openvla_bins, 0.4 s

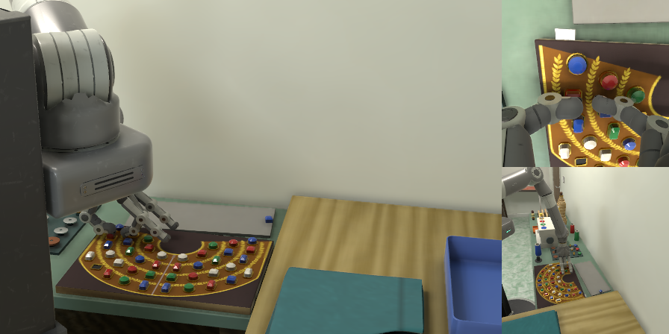R -304 155 1907, 9 93 36, 98 -1 -20, 10, tips 0 -15 150, 30 125 157, 0 18 160, -30 122 159. Base. Camera 892, 2 -93 -37

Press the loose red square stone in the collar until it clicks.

138 105 122 129 129 128 54 128 120 132 128 128 128 128 130 128 128 128 127 128 128 128
